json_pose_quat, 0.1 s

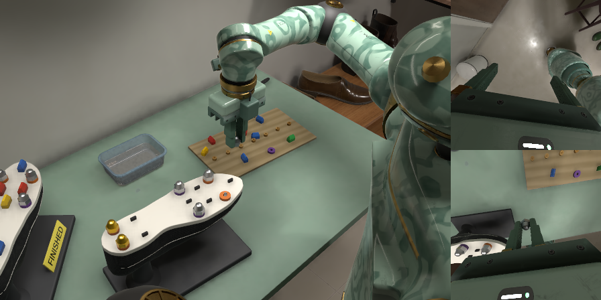R 412 -254 183, 0 0 -100, -58 -81 0, 18. L 202 579 301, 0 0 -100, 0 -100 0, 110. Base. Camera 273 466 787, 16 -74 -66, -97 -23 2
{"right": {"position": [0.412, -0.254, 0.183], "rotation": [0.000, 0.952, -0.305, 0.000], "gripper": 0.018}, "left": {"position": [0.202, 0.579, 0.301], "rotation": [0.000, -1.000, 0.000, 0.001], "gripper": 0.110}, "base": [0.000, 0.000, 0.000]}

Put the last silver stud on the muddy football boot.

{"right": {"position": [0.407, -0.206, 0.206], "rotation": [-0.004, 0.972, -0.236, -0.003], "gripper": 0.000}, "left": {"position": [0.202, 0.580, 0.301], "rotation": [0.000, -1.000, 0.000, 0.000]}}
